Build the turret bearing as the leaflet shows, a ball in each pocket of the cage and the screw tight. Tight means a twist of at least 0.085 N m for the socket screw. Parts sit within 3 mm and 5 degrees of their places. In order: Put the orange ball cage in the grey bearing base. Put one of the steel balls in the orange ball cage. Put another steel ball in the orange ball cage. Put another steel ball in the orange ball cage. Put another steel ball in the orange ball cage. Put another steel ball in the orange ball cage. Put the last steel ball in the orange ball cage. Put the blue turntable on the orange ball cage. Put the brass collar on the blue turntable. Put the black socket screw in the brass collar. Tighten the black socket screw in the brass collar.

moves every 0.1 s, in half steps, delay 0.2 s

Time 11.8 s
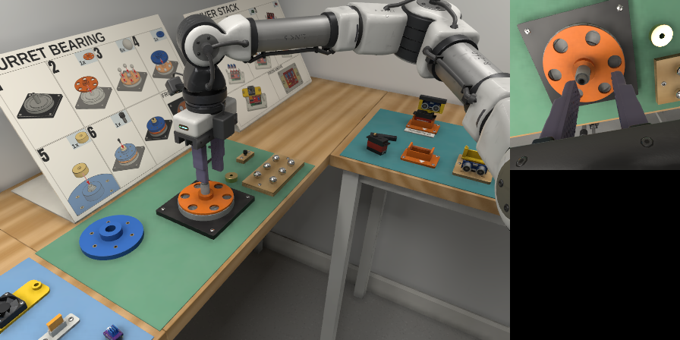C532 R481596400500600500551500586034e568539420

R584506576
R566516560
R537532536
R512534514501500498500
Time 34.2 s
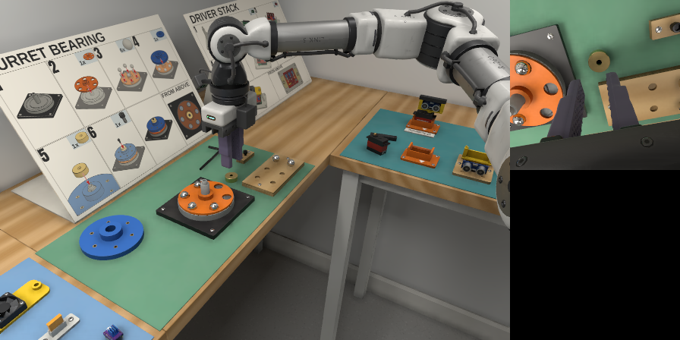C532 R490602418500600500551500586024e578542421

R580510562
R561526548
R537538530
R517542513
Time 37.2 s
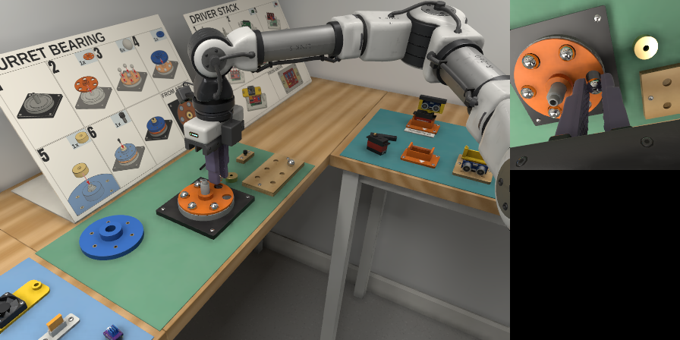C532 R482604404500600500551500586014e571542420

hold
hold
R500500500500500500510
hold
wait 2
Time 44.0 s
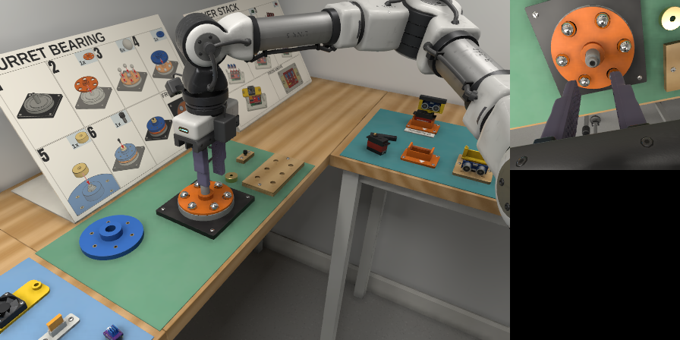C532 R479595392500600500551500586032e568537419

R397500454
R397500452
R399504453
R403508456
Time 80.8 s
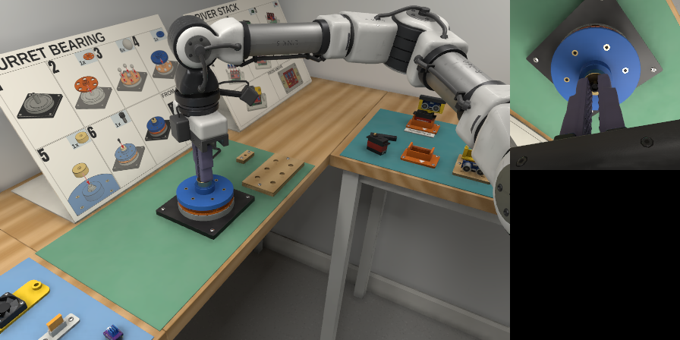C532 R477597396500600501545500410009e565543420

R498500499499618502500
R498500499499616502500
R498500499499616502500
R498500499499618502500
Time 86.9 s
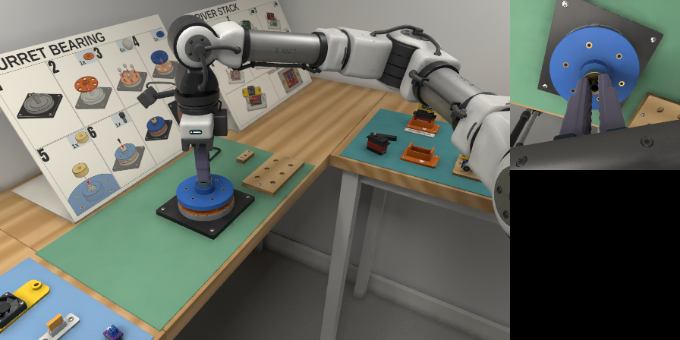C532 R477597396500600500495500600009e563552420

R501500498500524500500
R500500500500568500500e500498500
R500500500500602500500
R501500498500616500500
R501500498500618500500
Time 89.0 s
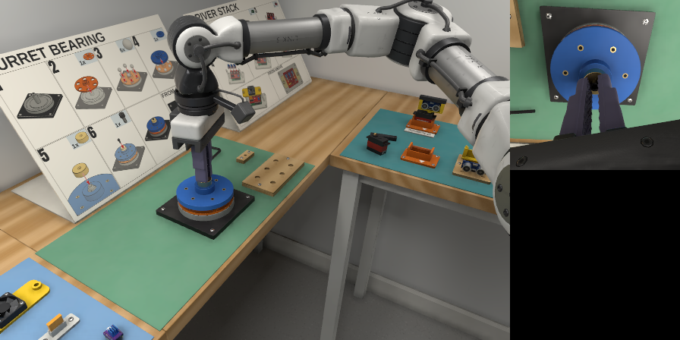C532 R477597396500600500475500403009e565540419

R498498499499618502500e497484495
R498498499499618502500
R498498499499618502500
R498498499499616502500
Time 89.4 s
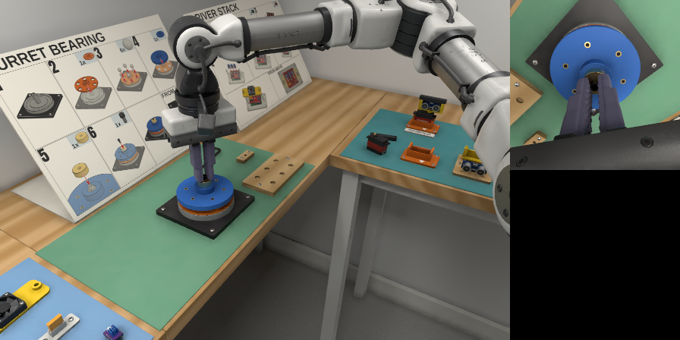C532 R477597396500600500408500461009e565536418

R498498499499616502500
R498498499499618502500
R498498499499618502500
R498498499499594502500
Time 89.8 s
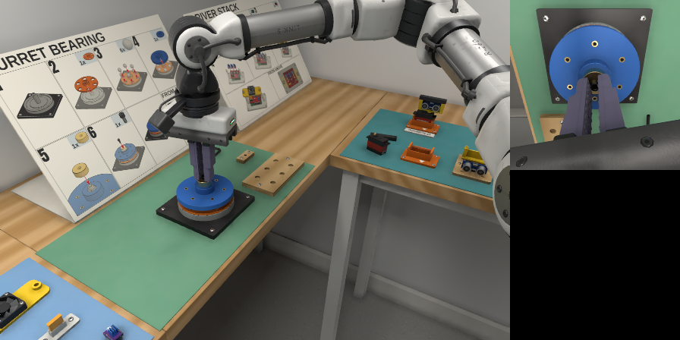C532 R477597396500600500405500530009e565531417

R498498499500550500500
hold
hold
hold
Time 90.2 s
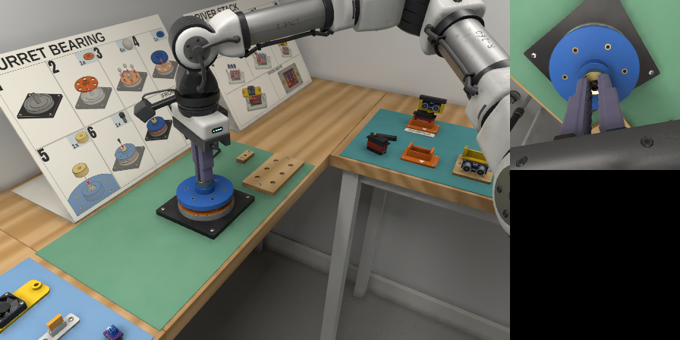C532 R477598396500600500441500581009e565526415

R498498499499498502510
R498498499499498502507
hold
hold
hold
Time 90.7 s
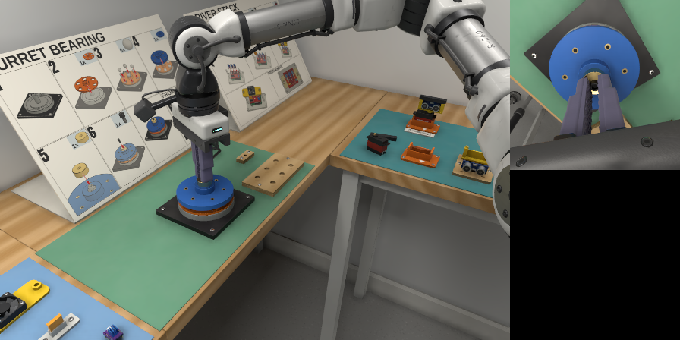C532 R477598396500600500441500581009e565526415

R500500500500500500500
R500500500500476500500
R500500500501432498500
R502502501501398498500
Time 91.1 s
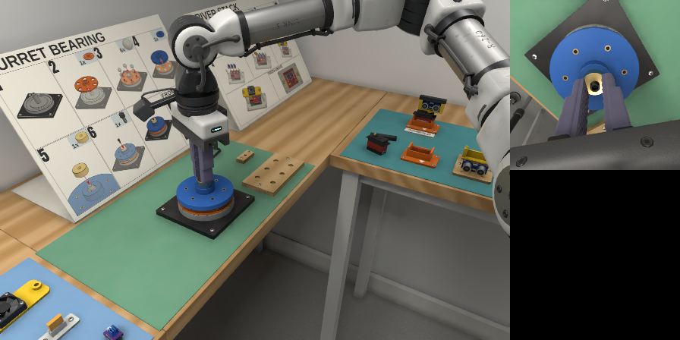C532 R477597396500600500440500580016e565526415

R500502500500384500500e503534511
R500500500500382500500
R500500500501382498500
R500500500501382498500
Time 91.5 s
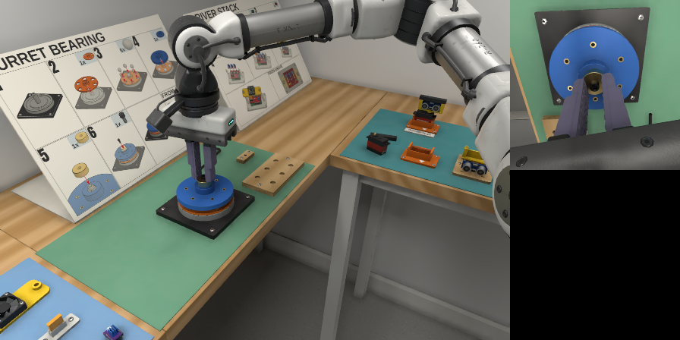C532 R477597396500600500403500524016e565530417

R500502500500382500500
R500500500500384500500
R500500500500384500500e500528506
R500500500501382498500
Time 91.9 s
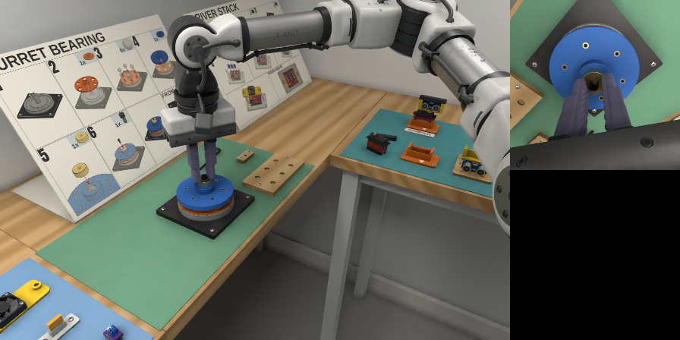C532 R477597396500600500416500445016e565536418

R500500500500382500500
R500500500502382501500
R500500500500382500500
R500500500501382498500
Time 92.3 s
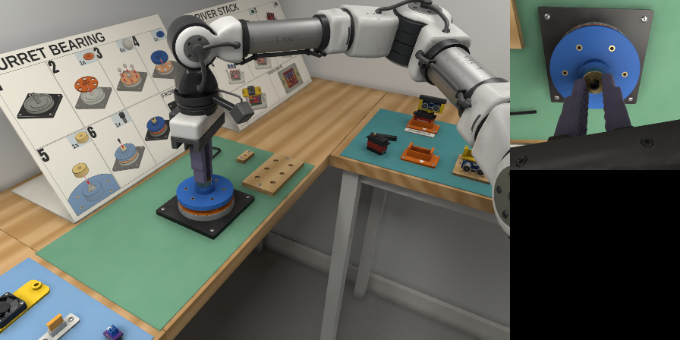C532 R477597396500600500482500402016e565541419

R500500500501384498500
R500502500500384500500
R500500500500382500500
R500500500500382500500
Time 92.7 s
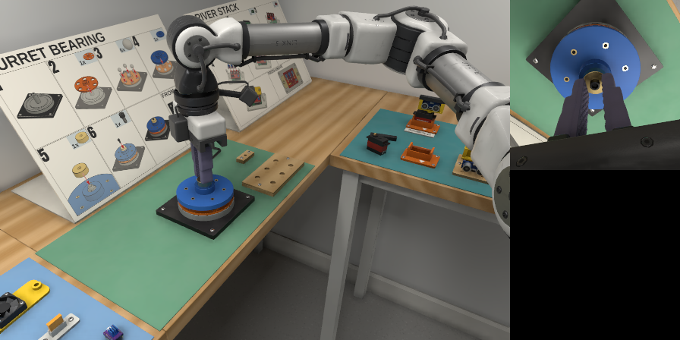C532 R477597396500600500559500419016e564544420

R500502500501382498500e499518502
R500502500501382498500
R500502500501382498500
R500502500500384500500
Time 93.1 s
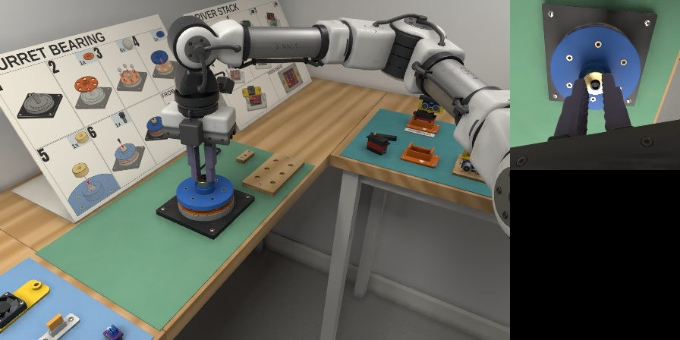C532 R477598396500600500599500488016e564547420

R500502500500384500500
R500502500500382500500
R500504500501382498500
R500504500501382498500
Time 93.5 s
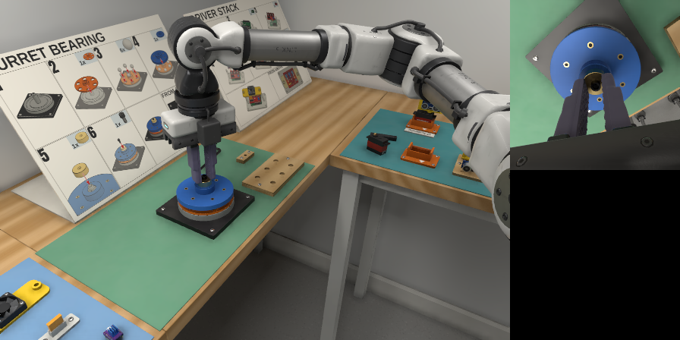C532 R477598396500600500577500564016e564550420

R500504500501382498500
R500506500500408500500
R500506500500450500500
hold
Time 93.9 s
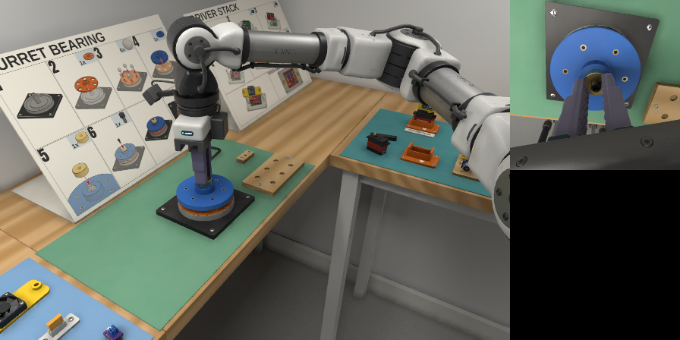C532 R477598396500600500507500600016e563552420

hold
hold
R500506500500502500484
hold
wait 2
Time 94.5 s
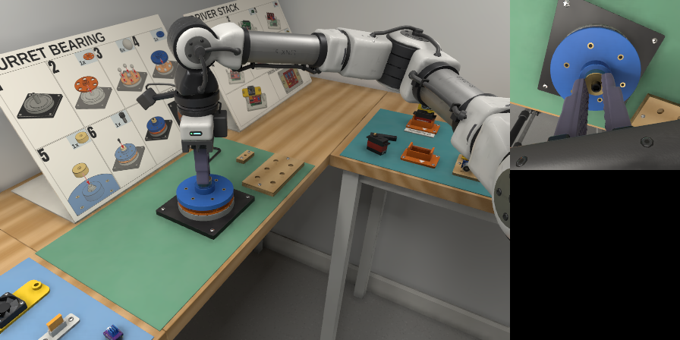C532 R477598396500600500494500600016e563552420

hold
hold
R500506500500526500500
R500506500500568500500e502502501
R501506498500604500500
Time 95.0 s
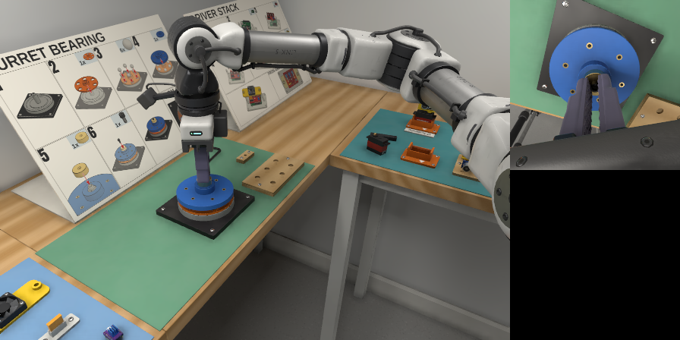C532 R477598396500600500494500600009e563552420

R501506498500618500500
R501506498499620502500
R501504498499620502500
R501506498498620501500
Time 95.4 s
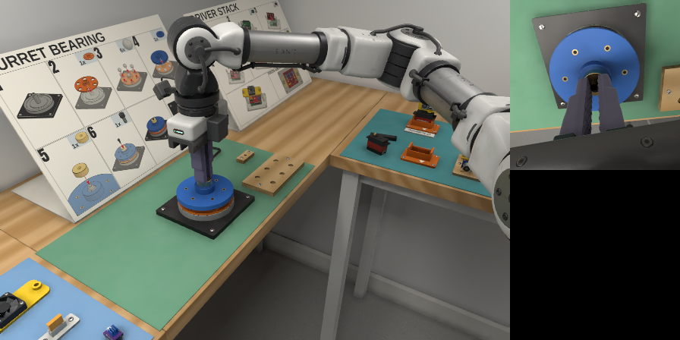C532 R477598396500600501550499586009e563551420

R501506498498620499500e500496500
R499504498498620499500
R499504498500620500500
R499504498499620502500
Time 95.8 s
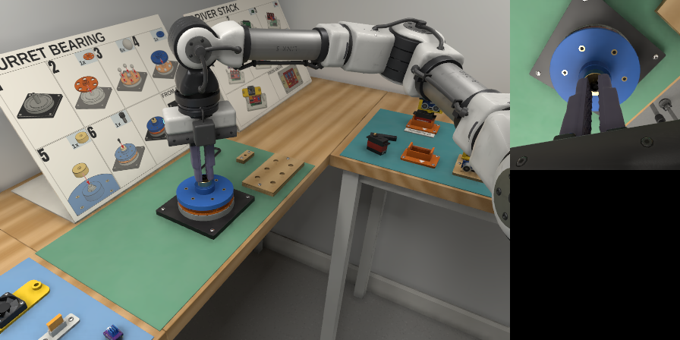C532 R477598396500600500597500523009e564549420

R499504498499620502500
R499504498499622502500
R499504498499622502500
R498504499499620502500e502490499
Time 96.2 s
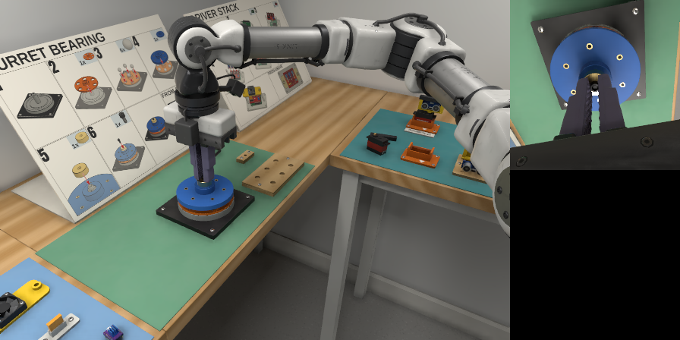C532 R477598396500600500583500445009e564546420

R498504499500620500500
R498504499500622500500
R496504499501622502500
R498504499501620502500
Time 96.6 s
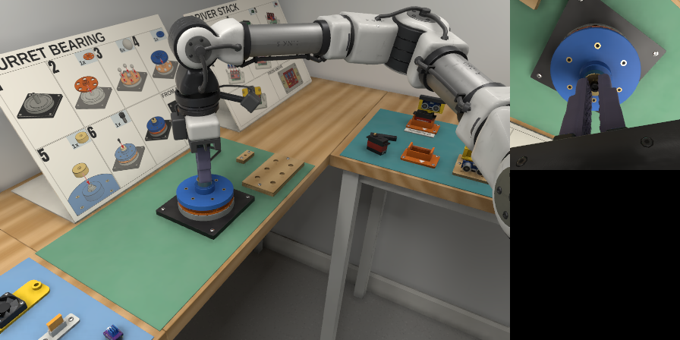C532 R477598396500600500517500402009e565544420

R498504499499620502500e501486498
R498504499499620502500
R498504499499622502500
R498504499500620500500
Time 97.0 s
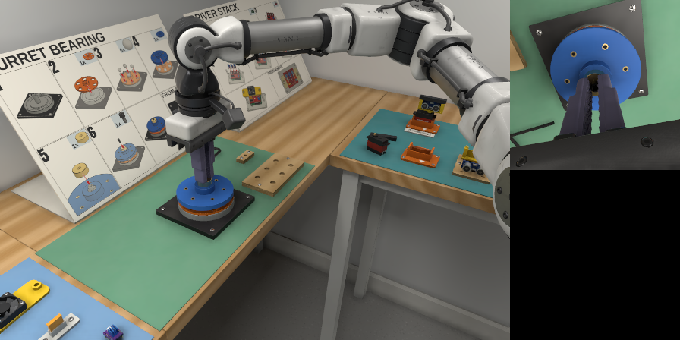C532 R477598396500600500440500420009e565540419

R498504499500620500500
R498504499500620500500
R498504499499620502500
R498504499499620502500e500480494
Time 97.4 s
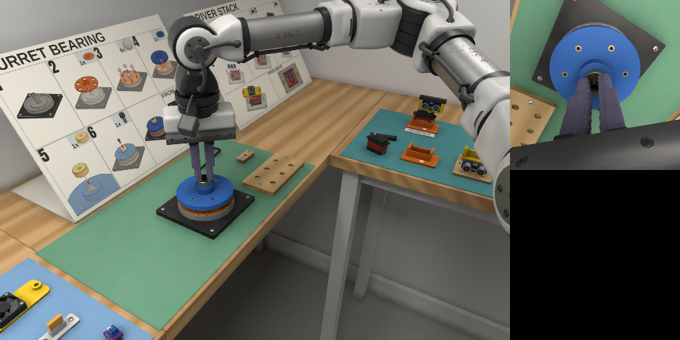C532 R477598396500600500401500489009e565535418

R498504499499620502500
R498504499499596502500
R498504499500554500500
hold
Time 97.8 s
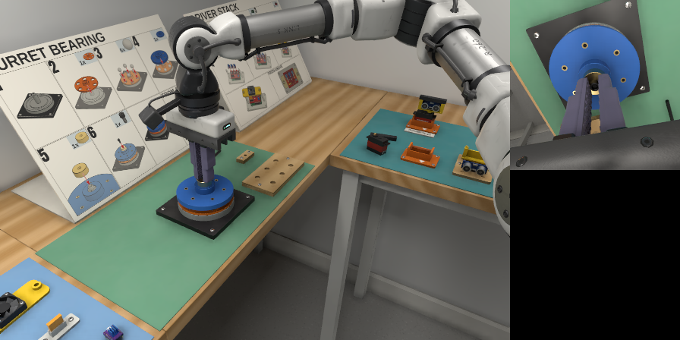C532 R477598396500600500424500565010e565530417

hold
hold
R496504499499502502540
R496502499499502502540
R496502499499500502540
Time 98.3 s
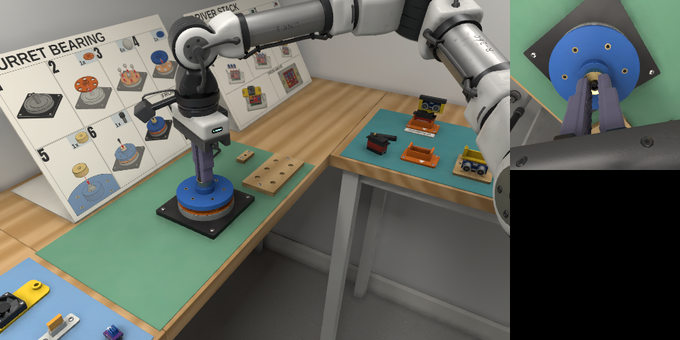C532 R477598396501600500441500580009e565529416

R496502499500500500540
R498502499500500500540
R501502498500500500540
R500500500500500500529
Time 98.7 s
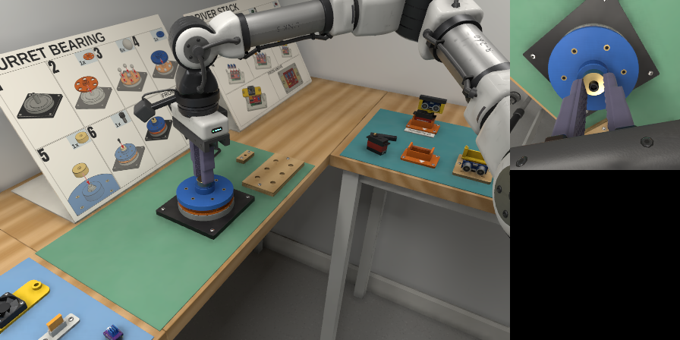C532 R477598396500600500441500581026e565529416

hold
hold
hold
R500498500
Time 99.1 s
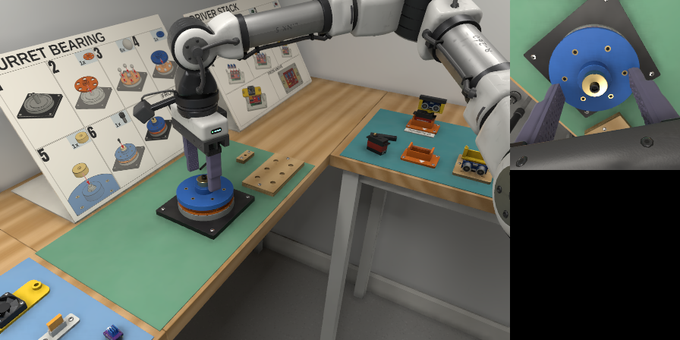C532 R477598396500600500441500581067e565529416

hold
R500494500
R500492500
R500480500
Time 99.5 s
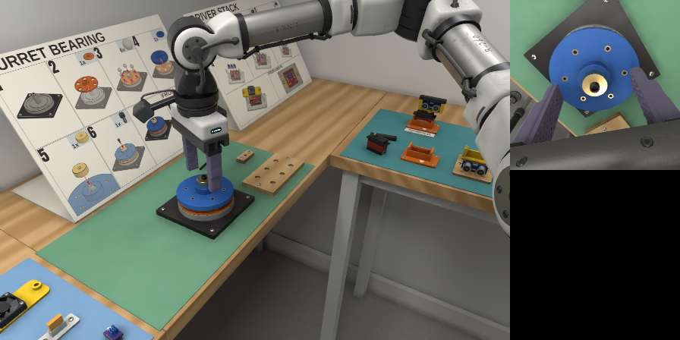C532 R477598396500600500441500581070e565529416

R502466499
R508444494
R518426489
R529420480e529476494
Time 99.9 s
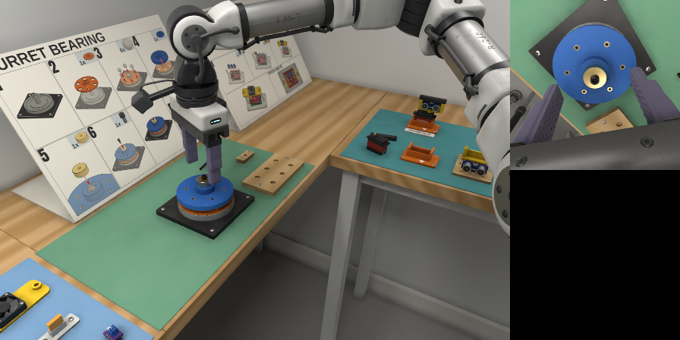C532 R477593396500600500441500581070e565527415

R542426471e537498503
R542442471e534502504
R534460477
R521476485
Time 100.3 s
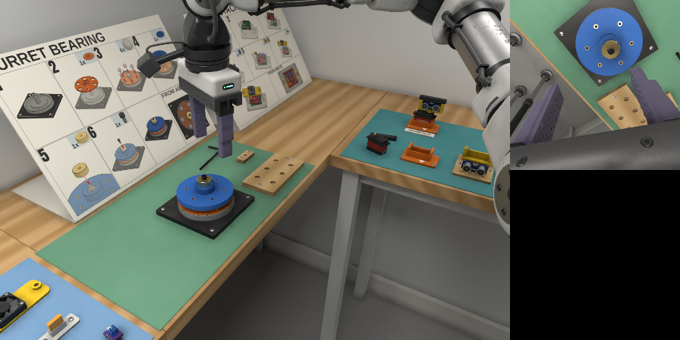C532 R484577391500600500441500581070e570522414

R511490493500500500500
R502498499
hold
hold
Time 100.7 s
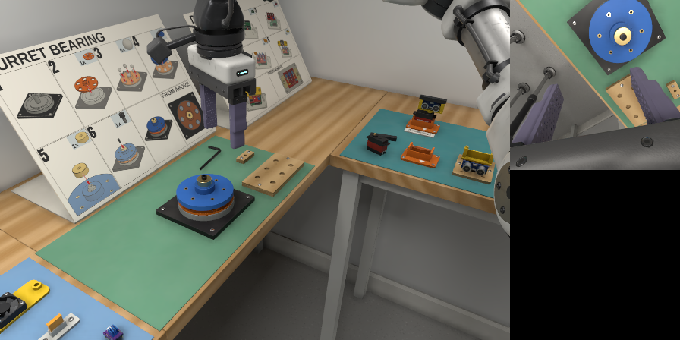C532 R488573389500600500441499581070e574521414

hold
hold
hold
hold
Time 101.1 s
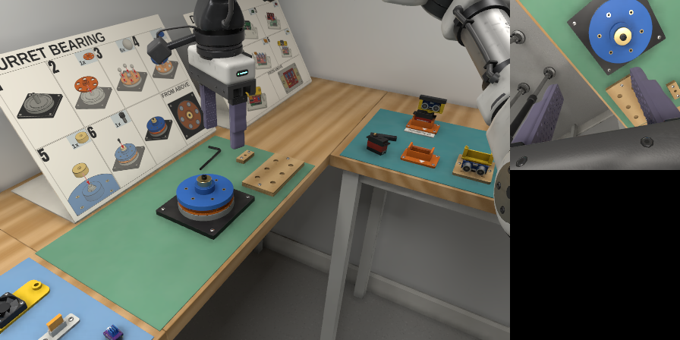C532 R488573389500600500441500581070e574521414

hold
hold
hold
hold
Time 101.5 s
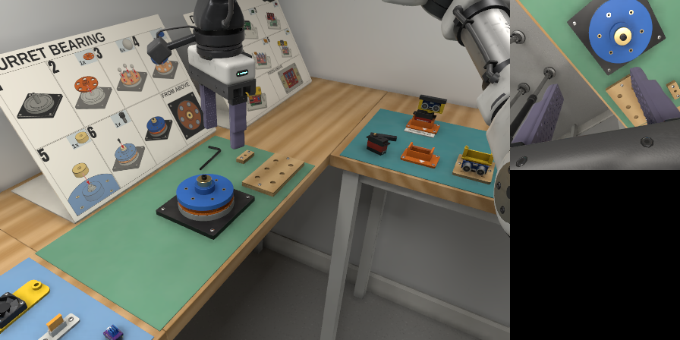C532 R488573389500600500441500581070e574521414

done
